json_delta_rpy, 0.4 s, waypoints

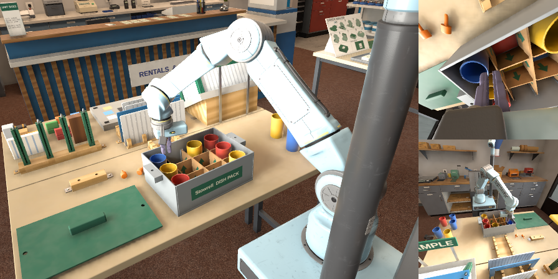R 589 211 126, 0 1 -100, -19 -98 -1, 8. Base. Camera -241 535 661, 75 -44 -50, -53 -85 -3

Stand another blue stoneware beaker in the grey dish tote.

{"arm": {"position": {"x": -28.9, "y": -151.6, "z": 16.3}, "rotation": {"roll": 0.0, "pitch": -0.1, "yaw": 0.0}, "grip": 0.16}}
